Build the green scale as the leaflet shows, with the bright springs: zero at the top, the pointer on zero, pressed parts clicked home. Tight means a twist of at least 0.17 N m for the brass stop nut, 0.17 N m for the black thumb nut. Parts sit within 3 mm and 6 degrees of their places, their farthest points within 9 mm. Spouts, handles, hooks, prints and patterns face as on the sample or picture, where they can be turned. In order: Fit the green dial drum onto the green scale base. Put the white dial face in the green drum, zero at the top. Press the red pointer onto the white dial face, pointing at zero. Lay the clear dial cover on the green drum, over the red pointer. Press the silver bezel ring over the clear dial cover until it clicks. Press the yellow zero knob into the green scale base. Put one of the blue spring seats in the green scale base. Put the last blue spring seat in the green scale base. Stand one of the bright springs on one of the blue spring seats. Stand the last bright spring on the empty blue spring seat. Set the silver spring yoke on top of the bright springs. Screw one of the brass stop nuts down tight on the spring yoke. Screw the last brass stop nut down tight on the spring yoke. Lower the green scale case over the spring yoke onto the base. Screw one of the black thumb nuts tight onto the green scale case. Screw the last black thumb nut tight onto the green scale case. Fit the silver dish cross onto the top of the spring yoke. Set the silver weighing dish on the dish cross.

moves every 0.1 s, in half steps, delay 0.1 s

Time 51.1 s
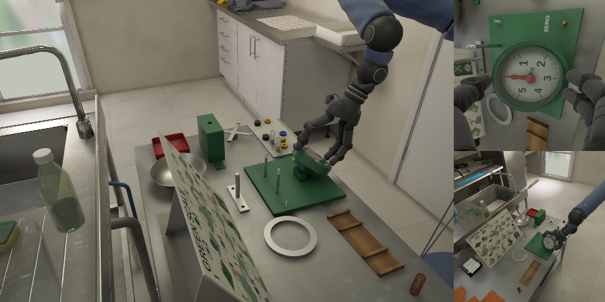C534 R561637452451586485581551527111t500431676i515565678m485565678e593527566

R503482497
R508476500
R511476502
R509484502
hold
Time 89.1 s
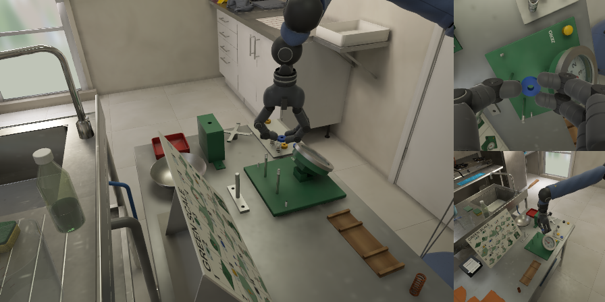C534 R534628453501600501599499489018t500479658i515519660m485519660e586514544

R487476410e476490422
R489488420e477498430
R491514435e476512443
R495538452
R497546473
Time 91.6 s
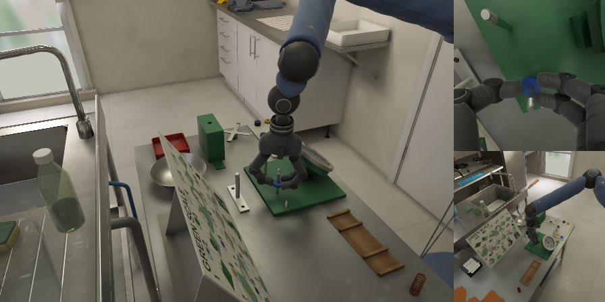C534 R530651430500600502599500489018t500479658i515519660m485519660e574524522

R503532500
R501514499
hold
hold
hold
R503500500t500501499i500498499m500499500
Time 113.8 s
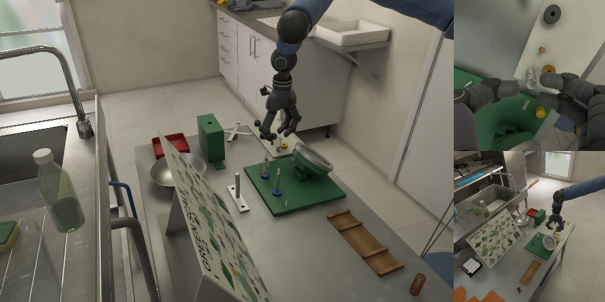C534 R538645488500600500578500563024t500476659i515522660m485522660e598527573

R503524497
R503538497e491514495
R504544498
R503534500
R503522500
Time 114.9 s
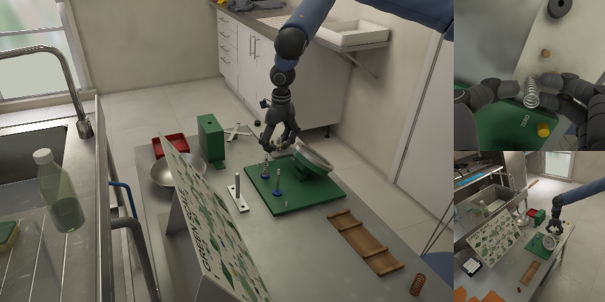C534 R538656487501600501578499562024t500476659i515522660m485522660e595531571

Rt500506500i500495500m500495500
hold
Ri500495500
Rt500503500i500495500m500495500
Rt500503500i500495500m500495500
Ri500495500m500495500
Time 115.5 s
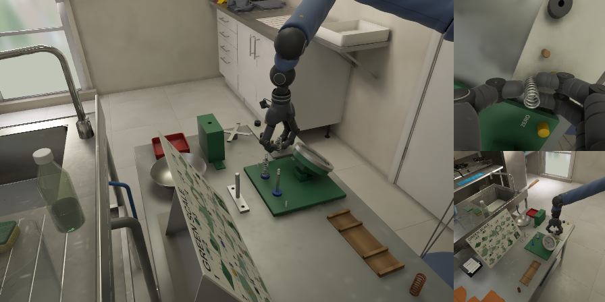C534 R538656487501600501578499562010t500482659i515515660m485516660e595531571

Rt500500499i500495500m500495500
Ri500500499m500500499
Rt500502499i500499499m500499499
Rt500504498i500499498m500499498
R501488499t500505498i500497499m500497499
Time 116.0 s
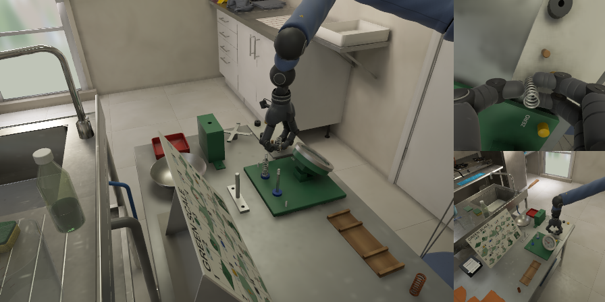C534 R538656487501600501578499562008t500483658i515513660m485514660e595531571

R501470499i500496499m500496499
R503446494500504500500
R502424486500512500500t500504499e507470495
R498418466500520500500i500496498e499462480
R496428445500524500500
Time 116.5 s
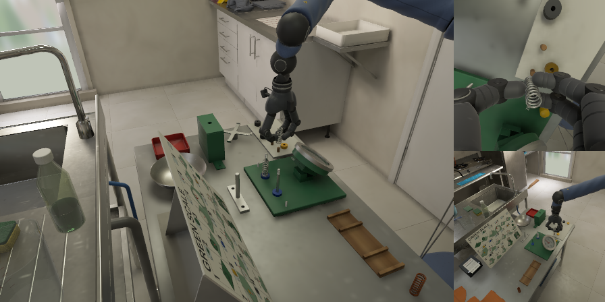C534 R538641484500600500583499555006t500484658i515513660m485513660e597524570

R490446427501528499500m500496498
R488458414503532500500
R489466407500534500500e464478427
R489466404500536500500e466478424
R489464404500536500500e466484421
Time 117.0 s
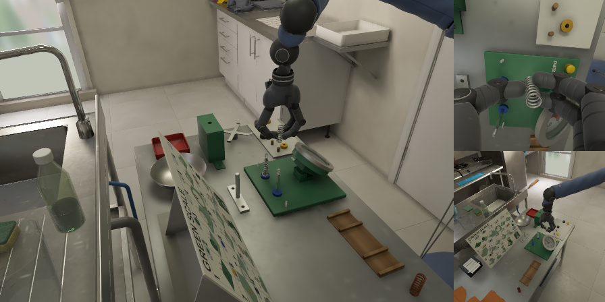C534 R534630461501600501596499527006t500484658i515513660m485513660e588517551

R489466404499536501500e469484421
R491466403499534501500e478462413
R490470410500530500500e484462416
R492482420500526500500e482486427
R494504435499520501500
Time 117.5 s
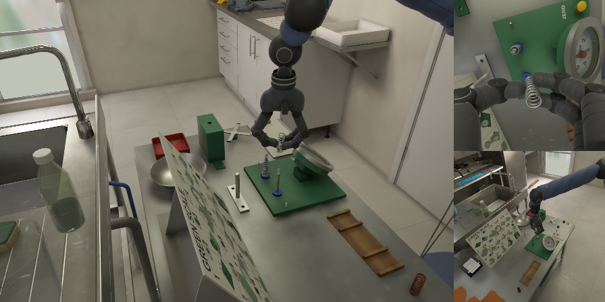C534 R531623438501600501600499499006t500484658i515513660m485513660e583509532

R495524458499514501500
R499534480499510501500
R503528494
hold
R504498498500500500500
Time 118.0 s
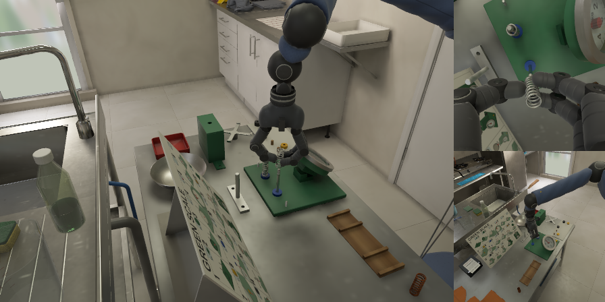C534 R530630430501600501599499489006t500484658i515513660m485513660e579513523

R503496497
hold
hold
R503500500501500496500
R503504500504500493500
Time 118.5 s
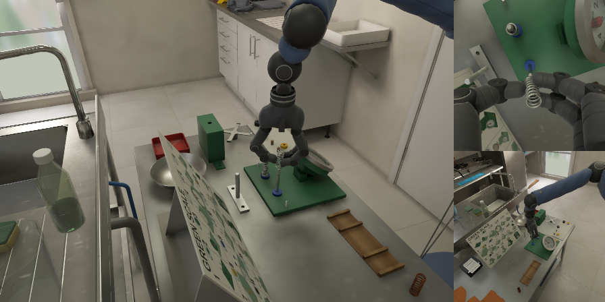C534 R530630430502600501599498489006t500484658i515513660m485513660e578513522

R501506499505500491500
R503508497504500493500
R501514499504500496500
R503526500
R503540500e488522489
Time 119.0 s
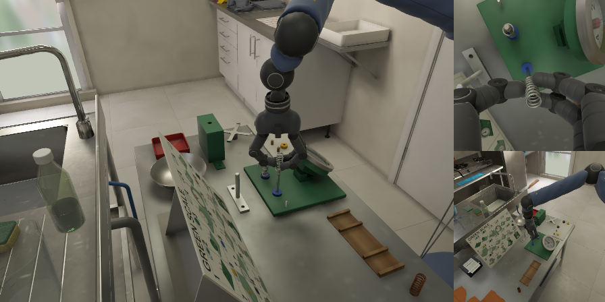C534 R530635430508600505599493489006t500484658i515513660m485513660e576516517

R503552500e487528494
R503560497
R503558500
R503544500
R503526500
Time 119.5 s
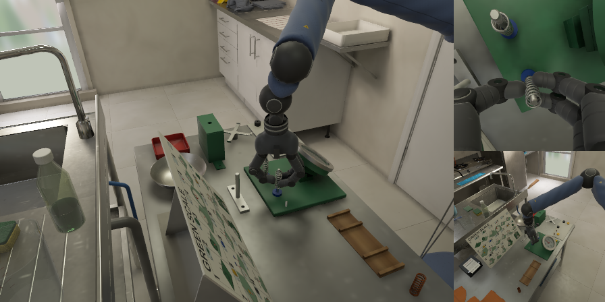C534 R530649430508600505599492489006t500484658i515513660m485513660e573522516

R503508500500500500500
hold
hold
hold
R501500499t500502500i500497499m500498499
R501502499t500500499i500499500m500499500
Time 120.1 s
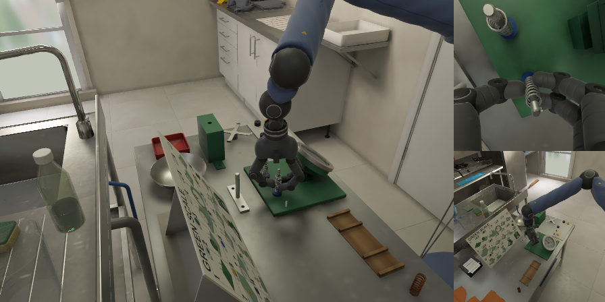C534 R530652430508600505599492489006t500484658i515513660m485513660e572525516

Rt500498500i500502500m500502500
Rt500497500i500503500m500503500
Rt500496500i500504500m500505500
Rt500496500i500506500m500506500
Rt500498500
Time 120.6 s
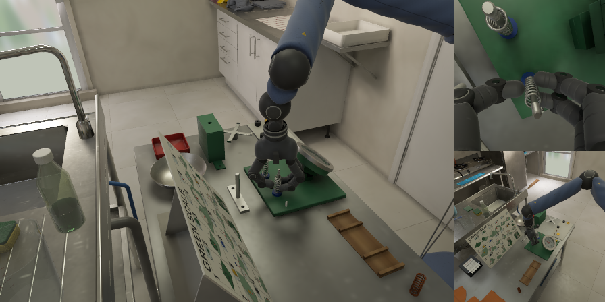C534 R530652430508600505599492489013t500480658i515516660m485516660e572525516

hold
R504494498t500499500i500502500m500502500
R504480498
R501460499
R494434497499498501500e513466504
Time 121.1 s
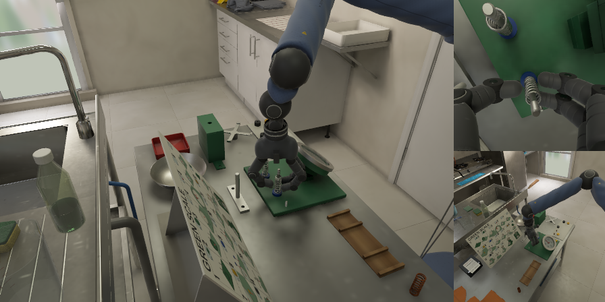C534 R530650430508600505599493489020t500478658i515520661m485521660e573523517

R484416497499494504500e517456502
R460418494497494506500e512462489
R436436491497494506500
R417472490497492506500
R409500488497492506500
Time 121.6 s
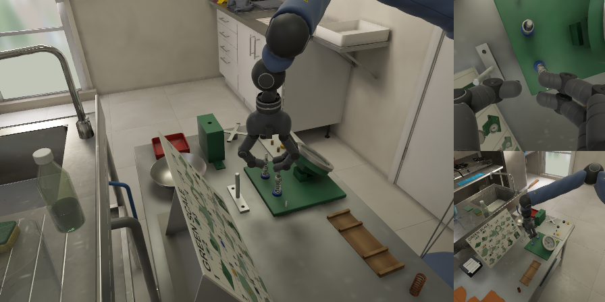C534 R519632429504600502600496494020t500478658i515521661m485521660e575514513

R423512490497494506500
R446512492
R470512494
R489516498
R499512499500498503500
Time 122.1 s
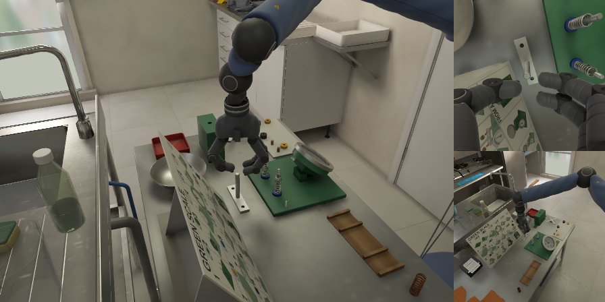C534 R502635427502600501600498498020t500478658i515521661m485521660e573518506

hold
hold
hold
R504508498e498506496
R504518498
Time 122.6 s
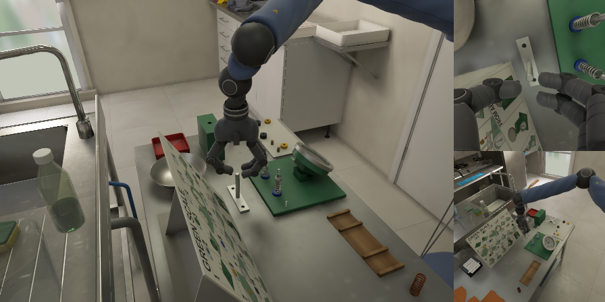C534 R502637427501600501600499499020t500478658i515521661m485521660e572519506

R504528498
R503532500
R503528500499500501500
R503516497
R504506498
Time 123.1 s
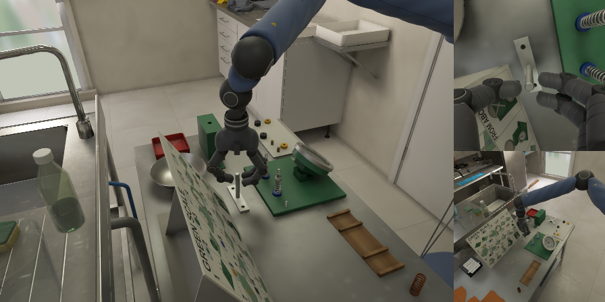C534 R502645427500600501600500499020t500478658i515521661m485521660e571523506

hold
hold
hold
Rt500505501i500494500m500495500
hold
Rt500505500m500495500
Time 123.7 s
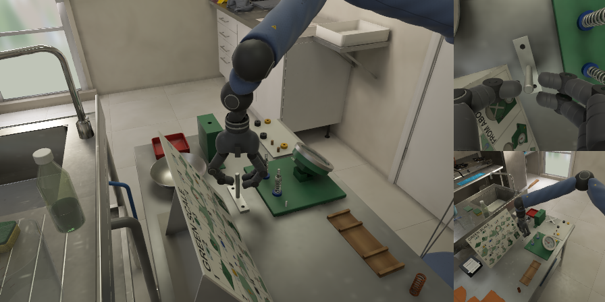C534 R502646427500600500600500499019t500479659i515520661m485520660e571523506

Rt500504500i500494500m500495500
Rt500503500i500494500m500495500
Rt500503500i500494500m500495500
Rt500499499i500499499m500495500
R501498499m500495500
